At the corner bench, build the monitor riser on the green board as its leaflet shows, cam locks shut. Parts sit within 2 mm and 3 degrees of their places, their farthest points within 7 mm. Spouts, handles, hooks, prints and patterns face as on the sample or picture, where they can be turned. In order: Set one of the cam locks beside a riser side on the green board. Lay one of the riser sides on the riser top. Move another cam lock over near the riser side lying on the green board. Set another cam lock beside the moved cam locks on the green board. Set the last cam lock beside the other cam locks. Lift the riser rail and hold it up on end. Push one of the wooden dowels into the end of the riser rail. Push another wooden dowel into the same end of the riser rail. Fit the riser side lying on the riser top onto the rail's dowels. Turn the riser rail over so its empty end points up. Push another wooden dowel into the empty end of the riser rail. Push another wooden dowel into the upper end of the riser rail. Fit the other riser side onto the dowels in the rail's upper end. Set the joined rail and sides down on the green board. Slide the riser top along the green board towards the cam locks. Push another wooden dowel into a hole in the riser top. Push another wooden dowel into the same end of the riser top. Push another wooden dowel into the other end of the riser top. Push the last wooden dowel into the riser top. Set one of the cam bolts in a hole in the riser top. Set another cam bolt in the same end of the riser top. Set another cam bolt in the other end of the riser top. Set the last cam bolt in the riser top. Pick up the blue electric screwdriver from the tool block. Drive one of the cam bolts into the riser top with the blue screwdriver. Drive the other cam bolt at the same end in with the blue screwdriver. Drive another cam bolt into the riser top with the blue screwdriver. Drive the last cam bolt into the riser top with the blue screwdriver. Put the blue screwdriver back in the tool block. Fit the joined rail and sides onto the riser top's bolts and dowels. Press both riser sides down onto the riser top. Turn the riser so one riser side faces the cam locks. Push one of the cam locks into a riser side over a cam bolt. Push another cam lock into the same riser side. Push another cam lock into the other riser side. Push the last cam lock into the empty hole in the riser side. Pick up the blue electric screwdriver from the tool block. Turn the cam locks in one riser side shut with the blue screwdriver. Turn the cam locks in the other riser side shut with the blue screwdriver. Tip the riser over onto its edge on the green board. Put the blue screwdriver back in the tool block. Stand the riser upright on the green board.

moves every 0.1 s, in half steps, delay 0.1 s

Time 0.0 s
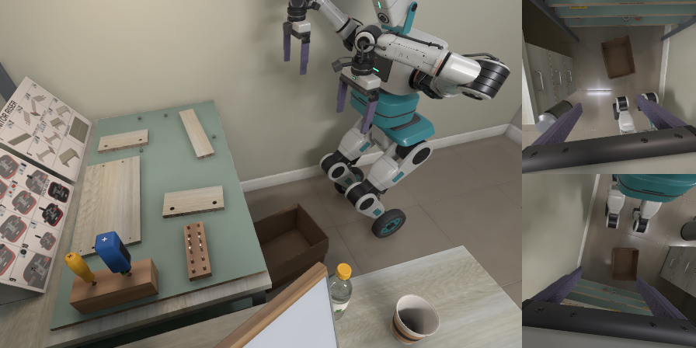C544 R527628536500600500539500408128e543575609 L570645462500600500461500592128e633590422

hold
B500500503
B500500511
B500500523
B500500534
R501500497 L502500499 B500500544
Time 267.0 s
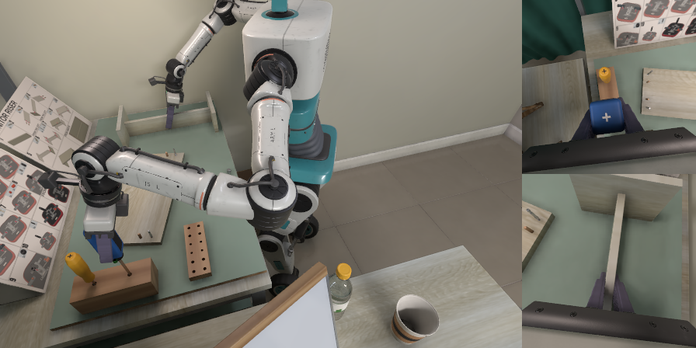C544 R386687526467594491472500596016e462583566 L407645340471595492475500597042e499596333

hold
L501504502
L501514502
L500528500
L500548500e510510501
L503568498e511516503
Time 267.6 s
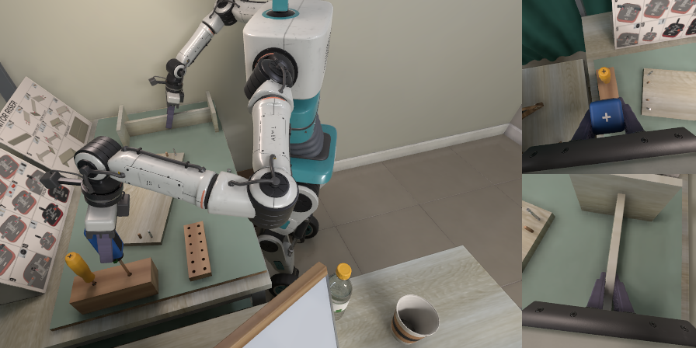C544 R387687526467594491472500596016e461583566 L407646340470595492475501597042e499596333

L499556498
L501530502
L501520502500500500534
L500512500
hold
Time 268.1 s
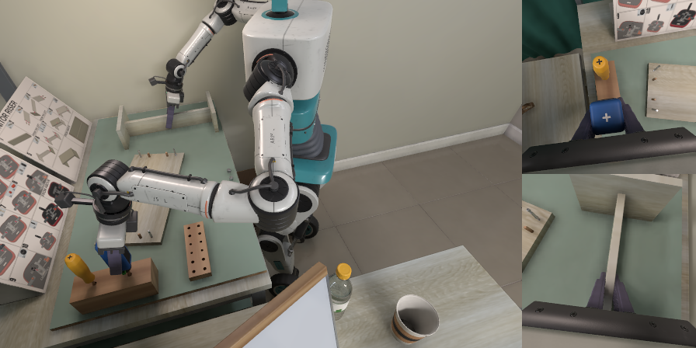C544 R387687526467594491472500596016e462583567 L407659340471595492475500597042e501598334

hold
hold
L500500500
hold
hold
L500496500
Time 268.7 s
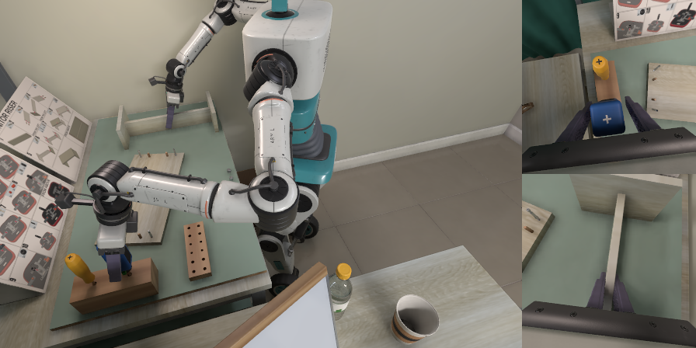C544 R387687526467594491472500596016e462583566 L407659340471595493475500597076e501598334

L500482500
L500462500
L500436500
L499416503500500500500e486496499
L499406503e477496500
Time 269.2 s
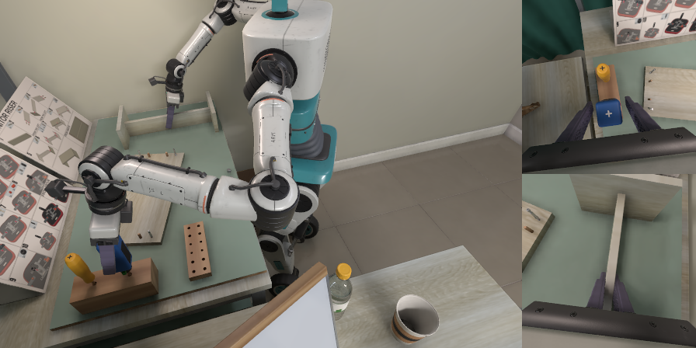C544 R387687526467594491472500596016e462583566 L407648340471595492475500597076e500597333

L498408504502498499500
L483422519504488495500
L466440536507478489500
L453466551509474488500
L446488562509472488500
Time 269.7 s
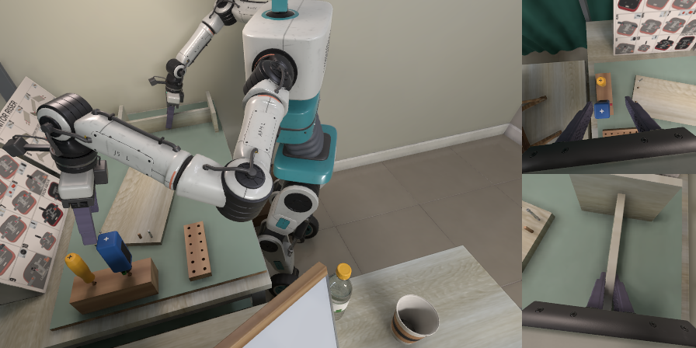C544 R386687526467594491473500596016e462583566 L401626346476597494464497593076e488590333

L434498573511468487500
L422504585511466484460
L425518586510466485460
L435534575506470487460e411462557
L454566552504478491468e437486544
